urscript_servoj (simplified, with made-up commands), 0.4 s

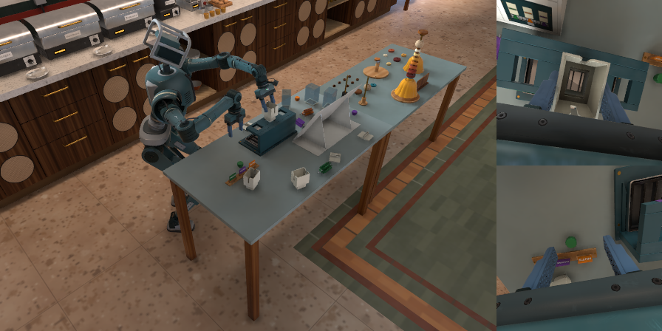R joints 114 67 -98 114 -76 99 -87, 392 -304 182, 0 -1 -100, 71 71 -1, 68. L joints 103 -9 -90 46 99 -73 8, 585 -137 211, 27 -31 -91, -74 -67 1, 55. Torso joints 293. Base. Camera 416 -1933 1362, 2 75 -66, 100 -4 -2
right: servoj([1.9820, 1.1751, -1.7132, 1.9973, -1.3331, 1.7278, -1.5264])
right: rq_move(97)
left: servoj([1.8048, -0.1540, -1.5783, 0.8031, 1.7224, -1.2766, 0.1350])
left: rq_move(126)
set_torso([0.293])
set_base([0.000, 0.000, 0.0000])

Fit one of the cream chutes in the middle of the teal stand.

left: servoj([1.7599, -0.1338, -1.5947, 0.8524, 1.6875, -1.2352, 0.1611])
left: rq_move(137)
